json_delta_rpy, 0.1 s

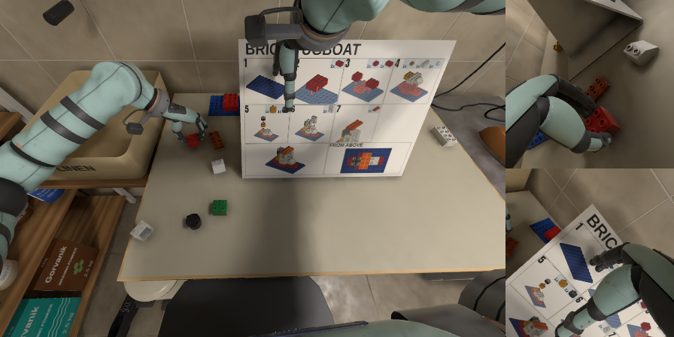R 441 -97 1130, 0 0 -100, 100 0 0, 81, tips 13 -10 103, 18 89 104, 3 90 105. L 524 112 927, 0 0 -100, -21 98 0, 30, tips 13 -15 104, 18 -57 106, 3 -57 106. Base. Camera 146 -8 1335, 54 -7 -84, -11 -99 2

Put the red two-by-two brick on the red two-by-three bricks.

{"left": {"position": {"x": 9.6, "y": -4.3, "z": 11.1}, "rotation": {"roll": 0.0, "pitch": 0.0, "yaw": 5.2}, "grip": 0.17, "thumb": {"thumb_x": 0.9, "thumb_y": -7.0, "thumb_z": -0.5}, "index": {"index_x": 0.1, "index_y": 3.4, "index_z": -0.8}, "middle": {"middle_x": 0.0, "middle_y": 2.0, "middle_z": -0.2}}}
